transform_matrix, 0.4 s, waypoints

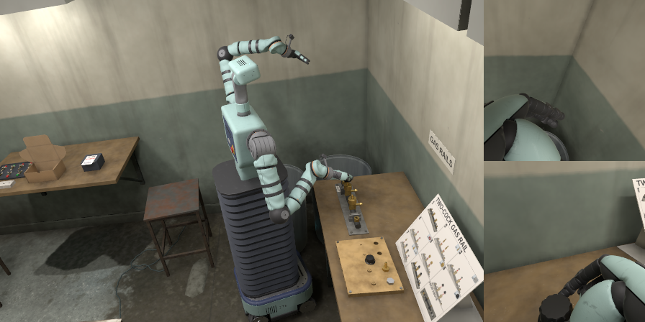R 419 -225 131, 60 45 -66, 60 -80 0, 18, tips 13 18 104, 13 59 105, 5 38 53. L 426 238 597, 65 -54 -53, -41 -84 36, 81, tips 13 10 103, 18 -89 104, 3 -89 105. Base. Camera -292 -1665 1287, 12 84 -53, 96 -24 -16
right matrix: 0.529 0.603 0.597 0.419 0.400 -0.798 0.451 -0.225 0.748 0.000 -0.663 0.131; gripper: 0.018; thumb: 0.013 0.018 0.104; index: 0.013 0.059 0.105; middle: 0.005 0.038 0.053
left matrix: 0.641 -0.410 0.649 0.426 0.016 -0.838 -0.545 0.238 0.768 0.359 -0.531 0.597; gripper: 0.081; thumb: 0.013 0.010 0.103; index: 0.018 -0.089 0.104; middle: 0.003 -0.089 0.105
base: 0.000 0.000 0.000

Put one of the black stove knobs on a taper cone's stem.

right matrix: 0.529 0.603 0.597 0.422 0.400 -0.798 0.451 -0.224 0.749 0.000 -0.663 0.123; gripper: 0.003; thumb: 0.014 0.031 0.102; index: 0.015 0.046 0.102
left matrix: 0.642 -0.409 0.648 0.425 0.012 -0.841 -0.542 0.237 0.766 0.356 -0.535 0.598
